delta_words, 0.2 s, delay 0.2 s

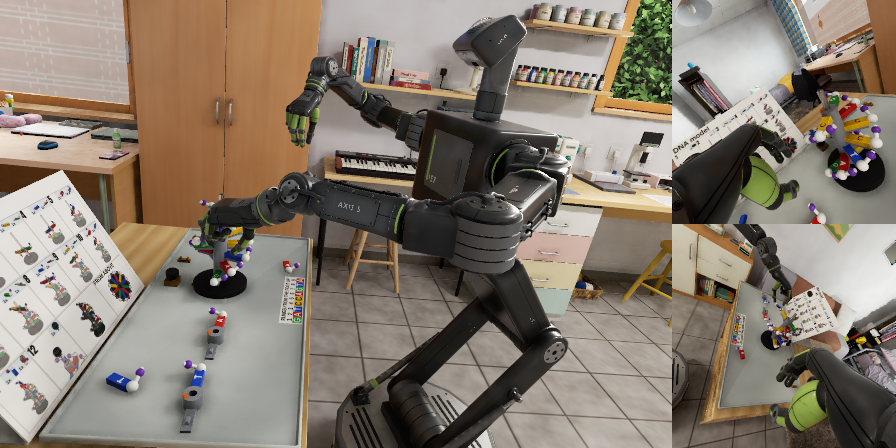R -64 238 1206, 0 100 0, -46 0 -89, 32, tips 15 23 124, 24 70 126, 6 70 125, -10 40 66, -21 39 60. L -178 367 752, -28 93 23, 92 33 -22, 32, tips 16 -23 124, 24 -70 126, 7 -70 125, -10 -40 65, -22 -40 59. Base. Camera 547, 4 37 93, 99 -11 0

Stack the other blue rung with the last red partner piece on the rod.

R left 1 down 1 away 1 tipaway 0 open 1t500500500i500501500r500500500l500500500 L right 24 down 54 away 7 tipaway 4 cw 15 tipleft 4t500500500i500500500r500500500l501501501 B500500500
